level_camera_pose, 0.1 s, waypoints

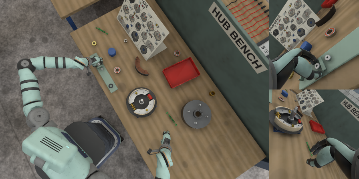R 172 1083 -84, 0 100 0, 41 0 91, 21, tips 12 23 105, 20 57 106, 6 56 105. L -269 1217 425, 0 100 0, -75 0 -66, 30, tips 12 -18 104, 20 -60 105, 5 -61 105. Base. Camera 1235, 0 98 19, 100 0 0
R543771229500600500541500591021t500500500i500500500m500500500 L433804356500600500425500434030t500500500i500500500m500500500 B500500500

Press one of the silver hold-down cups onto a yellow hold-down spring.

Rm500501501 L433804356500600500424500434028t500498500i500502500m500502500
